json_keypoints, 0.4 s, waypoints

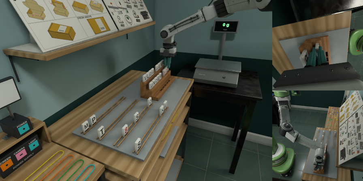R 730 -477 111, 0 0 -100, -99 12 0, 9. Base. Camera 511 656 520, 33 -83 -46, -94 -35 -4
{"arm": {"points": [729.7, -476.3, 230.7, 744.2, -478.3, 110.7, 715.5, -474.8, 110.7]}, "base": [0.0, 0.0, 0.000]}

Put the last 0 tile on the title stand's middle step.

{"arm": {"points": [730.3, -476.0, 224.5, 749.5, -478.3, 104.5, 710.9, -473.6, 104.5]}, "base": [-0.1, 0.0, 0.000]}
